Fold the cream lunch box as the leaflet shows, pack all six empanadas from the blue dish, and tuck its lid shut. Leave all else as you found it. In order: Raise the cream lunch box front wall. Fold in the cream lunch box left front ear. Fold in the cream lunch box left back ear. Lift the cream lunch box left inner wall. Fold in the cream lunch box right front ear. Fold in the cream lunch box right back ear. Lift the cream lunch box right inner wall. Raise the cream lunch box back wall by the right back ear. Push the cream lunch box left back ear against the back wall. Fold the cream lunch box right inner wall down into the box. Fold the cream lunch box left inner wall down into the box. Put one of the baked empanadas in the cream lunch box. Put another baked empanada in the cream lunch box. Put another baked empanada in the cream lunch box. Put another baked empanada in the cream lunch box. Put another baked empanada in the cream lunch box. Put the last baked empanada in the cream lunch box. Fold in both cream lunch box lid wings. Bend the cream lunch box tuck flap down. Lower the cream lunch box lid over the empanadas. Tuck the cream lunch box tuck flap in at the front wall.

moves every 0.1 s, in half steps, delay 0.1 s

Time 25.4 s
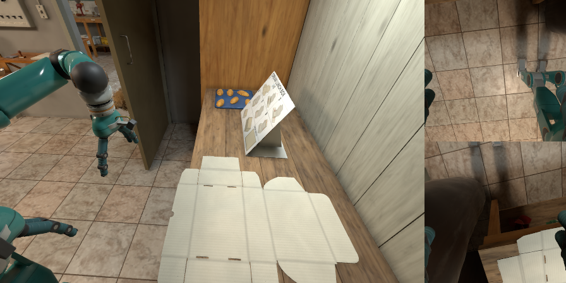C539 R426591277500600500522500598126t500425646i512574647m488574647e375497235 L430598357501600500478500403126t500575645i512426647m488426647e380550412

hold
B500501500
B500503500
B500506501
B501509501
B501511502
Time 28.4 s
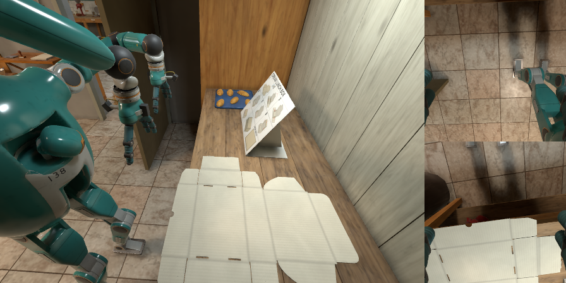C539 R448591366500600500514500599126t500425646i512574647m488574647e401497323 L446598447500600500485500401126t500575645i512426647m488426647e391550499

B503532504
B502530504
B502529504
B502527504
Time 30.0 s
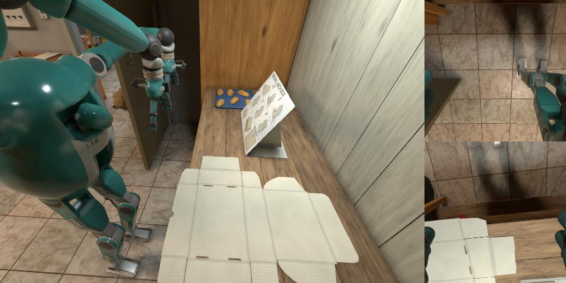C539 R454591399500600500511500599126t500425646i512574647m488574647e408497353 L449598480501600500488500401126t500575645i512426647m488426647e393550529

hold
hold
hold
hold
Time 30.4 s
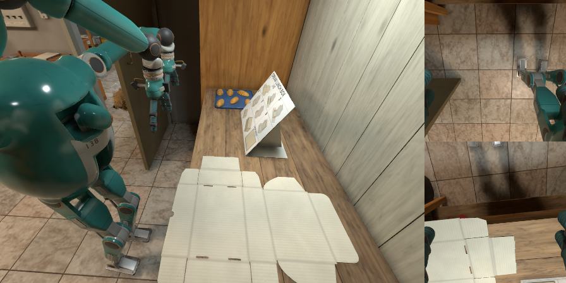C539 R454591400500600500511500599126t500425646i512574647m488574647e408497353 L449598480501600500488500401126t500575645i512426647m488426647e393550529

hold
Rt500494497i500506497m500506497
Rt500485491i500516492m500516492
Rt500478484i500523486m500523486
Rt500479483i500522485m500522485
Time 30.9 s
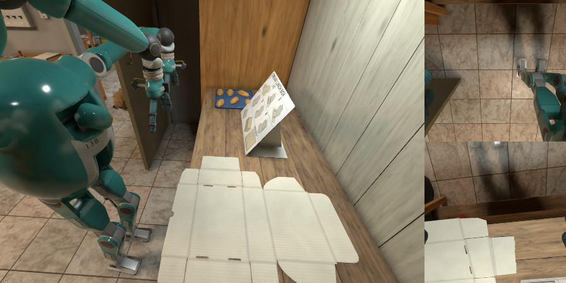C539 R454591400500600500511500599126t500408634i512591637m488591637e408497353 L449598480501600500488500401126t500575645i512426647m488426647e393550529

Ri500515489m500515489
hold
hold
hold
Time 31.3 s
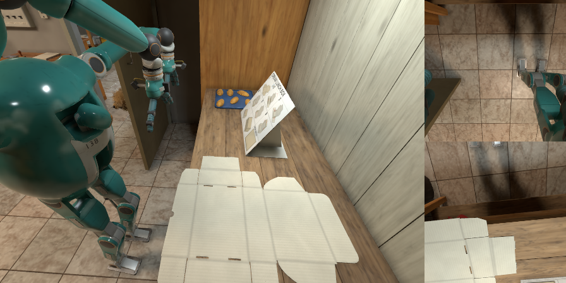C539 R454591400500600500511500599126t500398626i512602629m488602629e408497353 L449598480501600500488500401126t500575645i512426647m488426647e393550529

R516504483t500505504i500494503m500494503 L499504475t500495500i500505500m500505500
R530506468t500512510i500486508m500486508 L499506455t500488500i500512500m500512500
R523506475t500512510i500488507m500488507 L500504467t500488500i500512500m500512500
R508500491t500505504i500499500m500499500 Lt500490500i500511500m500511500
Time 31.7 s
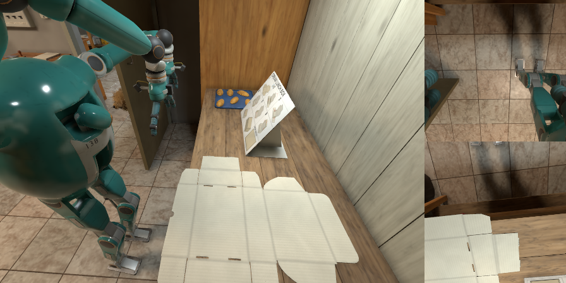C539 R459592395500600500511500599126t500409635i512591636m488591636e411498350 L449599474501600500488500401108t500563646i512438647m488438647e399556528

Rt500507504i500494503m500494503 Lt500493500i500511500m500511500
Rt500502502i500496503m500496503 L499500501t500495500i500511500m500511500
Rt500502502i500495504m500495504 Lt500495500i500511500m500511500
Rt500501502 Lt500494500i500511500m500511500
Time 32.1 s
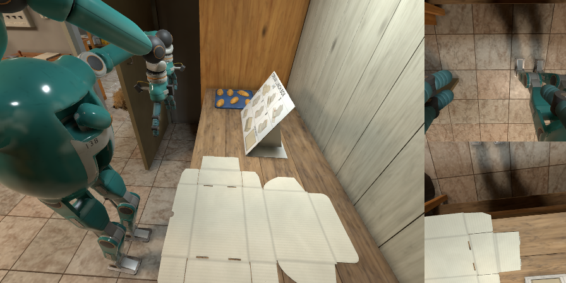C539 R458592395500600500511500599126t500412637i512587639m488587639e410498350 L449599474501600500488500401088t500556646i512451647m488451647e399556528

R501500499t500509505i500492504m500492504 Lt500492500i500511500m500511500
R500500500t500501501i500499501m500499501 L503500500t500491500i500511500m500511500
R501500501i500501499m500501499 Lt500491500i500512500m500512500
L500502500t500491500i500512500m500512500
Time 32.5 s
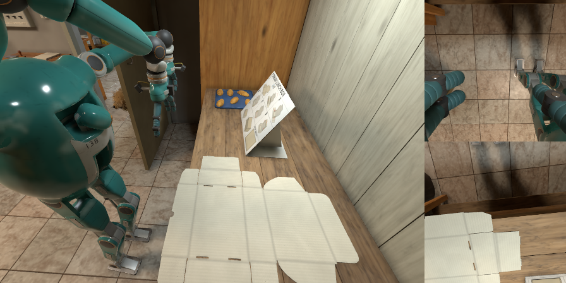C539 R459592395500600500511500599126t500414639i512585640m488585640e411498350 L449599474501600500488500401067t500547646i512463647m488463647e400557528

Lt500492500i500512500m500512500
Ri500501500m500501500 Lt500491500i500513500m500513500
Lt500489500i500506500m500506500
Lt500488500i500506500m500506500
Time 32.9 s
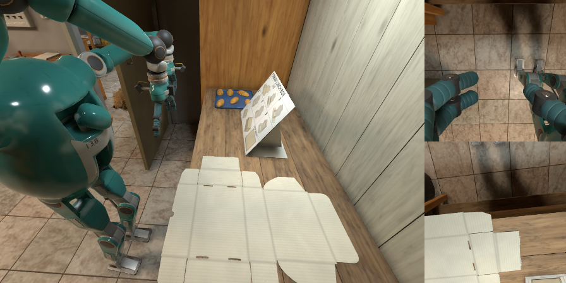C539 R459592395500600500511500599126t500413638i512586639m488586639e411498350 L449599474501600500488500401040t500534646i512477647m488477647e400557528

Lt500487500
Lt500494499i500506499m500506499
L500502497499500501500t500496499i500501499m500501499
L498506490496500502500t500493498i500504499m500504499
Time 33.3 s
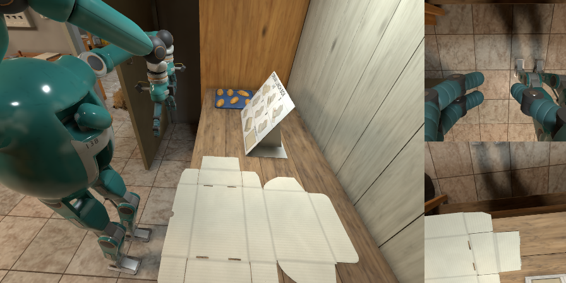C539 R459592395500600500511500599126t500413638i512586639m488586639e411498350 L449599474500600500488500401027t500525645i512481646m488481646e400557528

L497510480490502502500t500485495i500509497m500509497
L493514469485504505500t500499500i500501500m500501500e503508500
L490520458480504506500t500503502i500496501m500496501e503508500
L489524448476502508500e507516498
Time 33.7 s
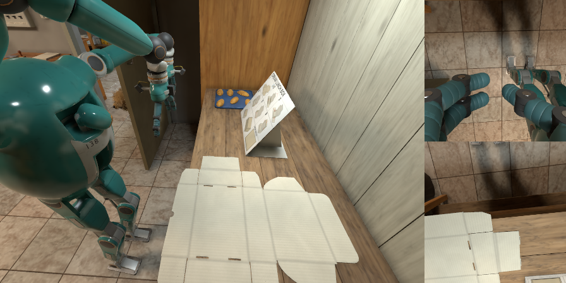C539 R459592395500600500511500599126t500413638i512586639m488586639e411498350 L447603465496599487486486402021t500520645i512483646m488483646e401559528

L486522440471502511500e507520498
L480524428465502514500e507524498
L476518420462500514500e507526498
L473518414457498517500e504530498
